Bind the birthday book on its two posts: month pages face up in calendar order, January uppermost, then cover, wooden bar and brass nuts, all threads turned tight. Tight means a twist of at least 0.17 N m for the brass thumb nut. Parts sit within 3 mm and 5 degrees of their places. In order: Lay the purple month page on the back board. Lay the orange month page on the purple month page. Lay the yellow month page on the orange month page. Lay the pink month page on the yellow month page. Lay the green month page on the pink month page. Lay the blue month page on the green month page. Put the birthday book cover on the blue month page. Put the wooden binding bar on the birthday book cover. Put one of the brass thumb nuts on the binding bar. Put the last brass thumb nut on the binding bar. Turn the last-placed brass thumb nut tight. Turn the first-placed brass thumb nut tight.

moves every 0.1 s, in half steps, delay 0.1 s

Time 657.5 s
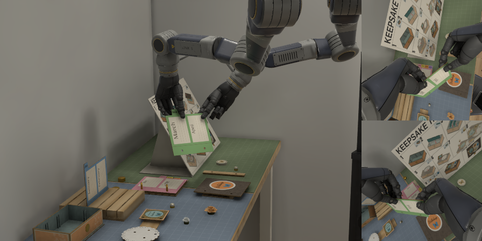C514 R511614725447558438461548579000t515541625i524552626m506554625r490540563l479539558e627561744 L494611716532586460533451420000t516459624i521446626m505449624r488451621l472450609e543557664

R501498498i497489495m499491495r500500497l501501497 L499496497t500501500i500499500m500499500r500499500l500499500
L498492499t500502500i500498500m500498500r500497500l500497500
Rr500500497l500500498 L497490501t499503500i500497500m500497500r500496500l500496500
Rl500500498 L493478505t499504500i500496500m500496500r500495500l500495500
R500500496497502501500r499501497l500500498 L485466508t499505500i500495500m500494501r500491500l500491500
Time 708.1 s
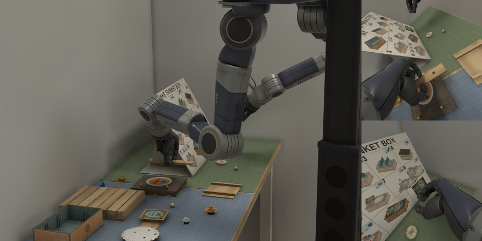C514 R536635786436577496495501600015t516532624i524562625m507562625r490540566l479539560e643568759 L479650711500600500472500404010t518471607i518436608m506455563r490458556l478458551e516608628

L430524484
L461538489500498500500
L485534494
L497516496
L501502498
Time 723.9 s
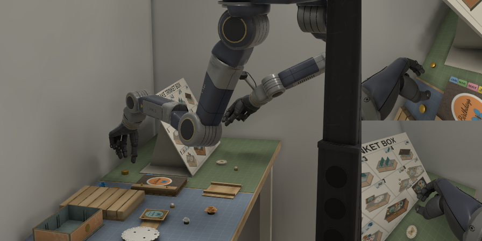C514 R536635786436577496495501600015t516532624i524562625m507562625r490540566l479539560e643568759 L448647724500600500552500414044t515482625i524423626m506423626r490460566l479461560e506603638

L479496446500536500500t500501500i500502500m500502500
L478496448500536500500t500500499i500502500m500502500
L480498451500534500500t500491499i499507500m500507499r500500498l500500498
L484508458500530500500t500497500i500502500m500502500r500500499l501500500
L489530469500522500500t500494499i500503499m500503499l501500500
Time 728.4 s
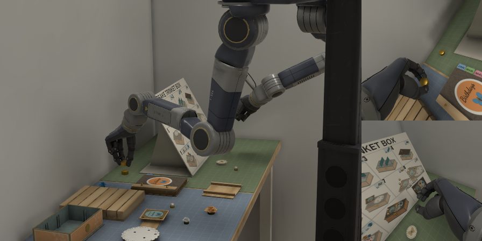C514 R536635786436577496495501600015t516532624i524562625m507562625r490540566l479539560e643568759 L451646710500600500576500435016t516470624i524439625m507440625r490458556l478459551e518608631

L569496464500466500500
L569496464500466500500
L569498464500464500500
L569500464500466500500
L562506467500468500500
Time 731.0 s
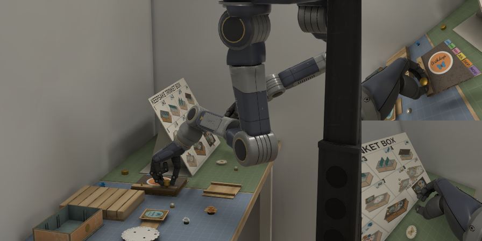C514 R536635786436577496495501600015t516532624i524562625m507562625r490540566l479539560e643569759 L481658696500600500597500478016t516470624i524439625m506440624r490457556l478459551e540609618

L501492494
L502474488
L501460480
L501472485
hold
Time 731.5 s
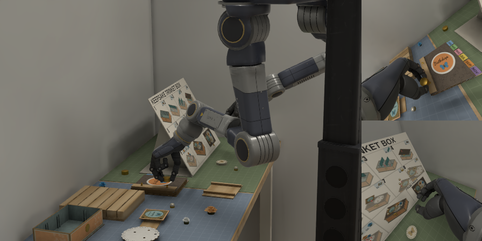C514 R536635786436577496495501600015t516532624i524562625m507562625r490540566l479539560e643568759 L481653694500600500598500478016t516470624i524439625m506440625r490457556l478459551e542609617

hold
hold
hold
L502508505
L502516510
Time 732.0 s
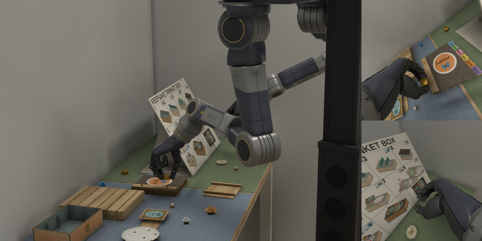C514 R536635786436577496495501600015t516532624i524562625m507562625r490540566l479539560e643568759 L481653694500600500598500478016t516470624i524439625m506440625r490457556l478459551e542609617

L503518508
L500516504
L500512500500500500500
L501506498
L501506498
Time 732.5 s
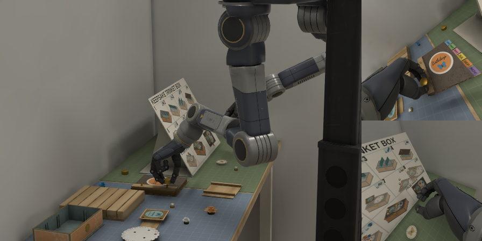C514 R536635786436577496495501600015t516532624i524562625m507562625r490540566l479539560e643568759 L481657696500600500598500478016t516470624i524439625m506440625r490457556l478459551e540609618

L501506498
L499506497
L499506497
L500506496
hold
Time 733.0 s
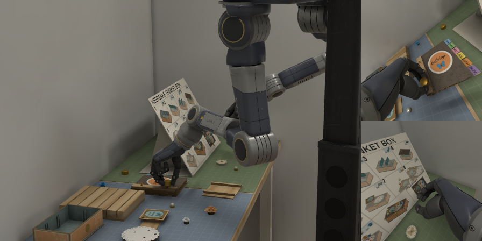C514 R536635786436577496495501600015t516532624i524562625m507562625r490540566l479539560e643568759 L481658696500600500597500478016t516471624i524439625m506441625r490457556l478459551e540609618

hold
L500500496
L500492496
L499474488
L500460482
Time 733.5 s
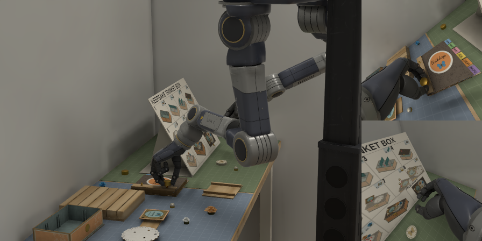C514 R535635786436577496495501600015t516532624i524562625m507562625r490540566l479539560e643569759 L481656695500600500598500478016t516471624i524439625m506440625r490457556l478459551e541609617

L501472485
hold
hold
hold
hold
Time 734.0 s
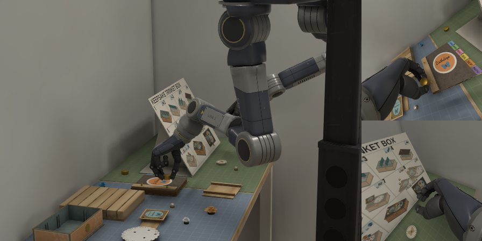C514 R536635786436577496495501600015t516532624i524562625m507562625r490540566l479539560e643568759 L481652694500600500598500478016t516471624i524439625m506440625r490457556l478459551e542609617

L501506507
L500516513
L499520511
L500516504
L502510501500500500500
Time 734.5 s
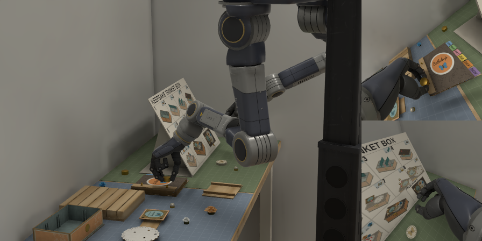C514 R536635786436577496495501600015t516532624i524562625m507562625r490540566l479539560e643568759 L481656696500600499598500478016t516471624i524439625m506440625r490457556l478459551e540609618

L501508498
L499506497
L500506496
L502506496
L501506498
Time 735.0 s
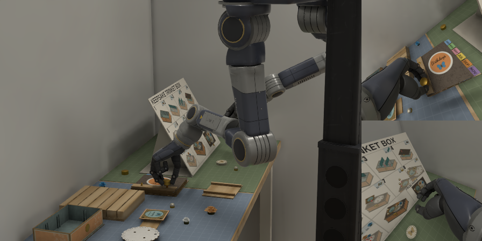C514 R536635786436577496495501600015t516532624i524562625m507562625r490540566l479539560e643568759 L481658696500600499598500478016t516471624i524439625m506440625r490457556l478459551e540609618

L501506498
hold
hold
L500500496
L501490494
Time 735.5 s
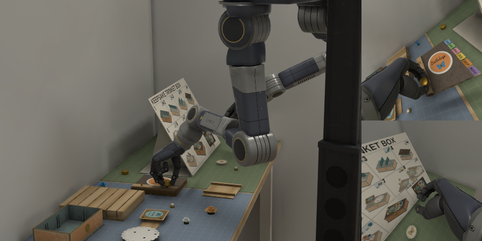C514 R536635786436577496495501600015t516532624i524562625m507562625r490540566l479539560e643569759 L481658697500600499598500478016t516471624i524439625m506441624r490457556l478459551e540609618

L500474487
L501462480
L501472485
hold
hold
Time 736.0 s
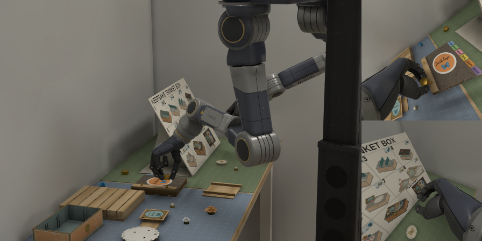C514 R536634786436577496495501600015t516532624i524562625m507562625r490540566l479539560e643568759 L481652694500600499598500478016t516471624i524439625m506440625r490457556l478459551e542609617

hold
hold
L502508505
L503516511
L503518511
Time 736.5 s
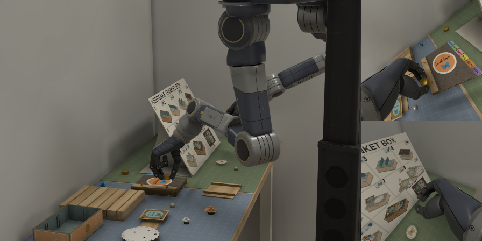C514 R536635786436577496495501600015t516532624i524562625m507562625r490540566l479539560e643568759 L481654695500600499598500478016t516471624i524439625m506440625r490457556l478459551e541609618

L502516505
L500512500
L499508497
L499506497
L502506496
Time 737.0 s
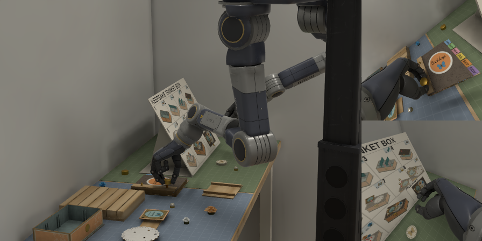C514 R536635786436577496495501600015t516532624i524562625m507562625r490540566l479539560e643568759 L482658696500600499598500478016t516471624i524439625m506440625r490457556l478459551e540609618

L502506496t500481494i497511497
L501506498
hold
L500506496
hold
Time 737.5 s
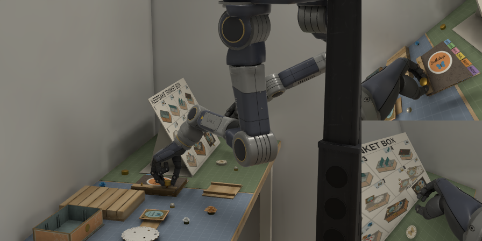C514 R536635786436577496495501600015t516532624i524562625m507562625r490540566l479539560e643568759 L482658697500600500598500478016t515470624i523439625m506440625r490457556l478459551e540609618

hold
L500500496
L501492494
L500474487
L499460481
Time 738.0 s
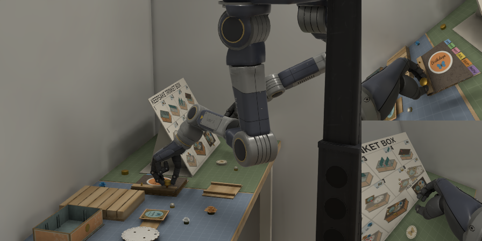C514 R535635786436577496495501600015t516532624i524562625m507562625r490540566l479539560e643569759 L482656695500600499598500478016t515470624i523439625m506440625r490457556l478459551e541609617

L498472486
hold
hold
hold
L501498498
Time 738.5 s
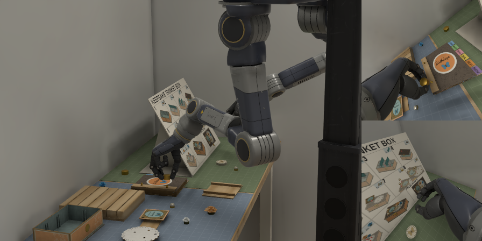C514 R536635786436577496495501600015t516532624i524562625m507562625r490540566l479539560e643568759 L481652694500600499598500478016t515470624i523439625m506440625r490457556l478459551e542609617

L501500498
L502508505
L502514513
L502518510
L502516505
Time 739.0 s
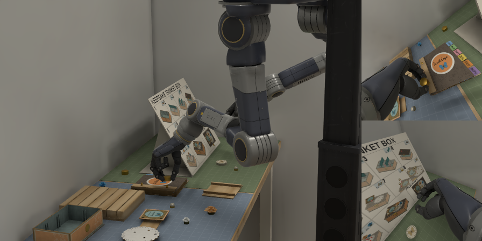C514 R536635786436577496495501600015t516532624i524562625m507562625r490540566l479539560e643568759 L482656696500600499598500478016t515470624i523439625m506440625r490457556l478459551e540609618

L502512501
L501508498
L500506496
L500506496
L499506497
